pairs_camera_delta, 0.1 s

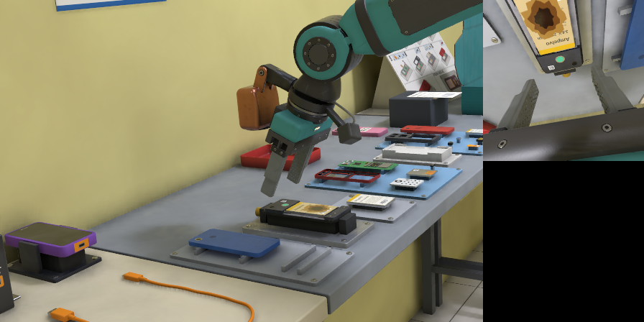R 64 31 1075, -27 85 46, -57 24 -78, 66. Base. Camera 367, -9 -97 -24

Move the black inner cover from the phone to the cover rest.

position x=-3 y=+19 z=+8 | base forward=+0 left=+0 turn_left=+0.0
